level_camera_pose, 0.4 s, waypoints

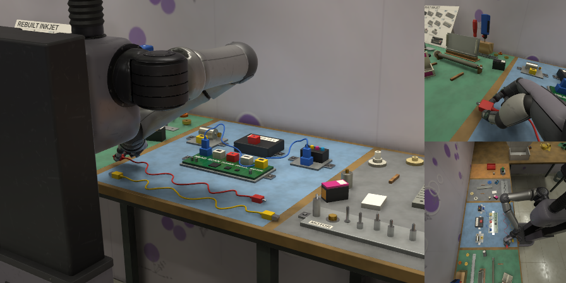R -251 582 1620, -54 74 40, 55 -4 83, 7, tips 13 24 104, 13 50 105, 5 37 56, -8 34 50. Base. Camera 611, -1 32 95, 100 3 0
R437646655446574540555496583007t500500500i500500500m500500500r500500500 B500500500

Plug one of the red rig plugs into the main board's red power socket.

R454636654467588533525474593000t501506499i501495499r500501499
